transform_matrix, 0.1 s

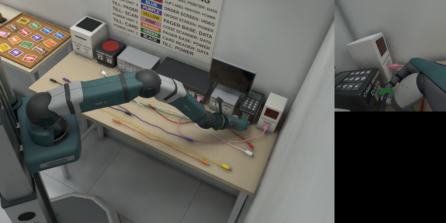R 861 -35 891, 68 51 -53, 59 -81 -1, 2, tips 15 36 123, 15 60 125, 7 44 64. Base. Camera 102 -826 2039, 29 61 -74, 93 -37 6
matrix: 0.429 0.591 0.683 0.861 0.303 -0.806 0.508 -0.035 0.851 -0.011 -0.525 0.891; gripper: 0.002; thumb: 0.015 0.036 0.123; index: 0.015 0.060 0.125; middle: 0.007 0.044 0.064
base: 0.000 0.000 0.000

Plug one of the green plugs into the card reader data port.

matrix: 0.427 0.598 0.679 0.867 0.307 -0.802 0.513 -0.027 0.851 -0.010 -0.526 0.891; gripper: 0.001; thumb: 0.021 0.069 0.106; index: 0.023 0.025 0.107; middle: 0.007 0.045 0.063
